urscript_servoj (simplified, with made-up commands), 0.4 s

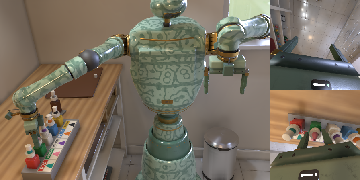R joints 108 9 121 54 -95 -85 -142, 542 -532 996, 1 0 -100, -93 -36 -1, 44. L joints 131 29 -108 71 162 -124 83, 534 207 1240, 0 0 -100, 0 100 0, 110. Torso joints 351. Base. Camera 1427 38 1746, -86 -14 -49, -12 99 -6
right: servoj([1.8876, 0.1654, 2.1075, 0.9412, -1.6502, -1.4881, -2.4758])
right: rq_move(153)
left: servoj([2.2860, 0.4997, -1.8921, 1.2335, 2.8250, -2.1608, 1.4432])
left: rq_move(0)
set_torso([0.351])
set_base([0.000, 0.000, 0.0000])

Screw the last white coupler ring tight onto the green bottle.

right: servoj([1.8853, 0.1686, 2.1077, 0.9345, -1.6499, -1.4933, -2.4880])
right: rq_move(185)
left: servoj([2.2856, 0.4993, -1.8921, 1.2327, 2.8249, -2.1608, 1.4427])
set_base([0.000, 0.000, -0.0001])
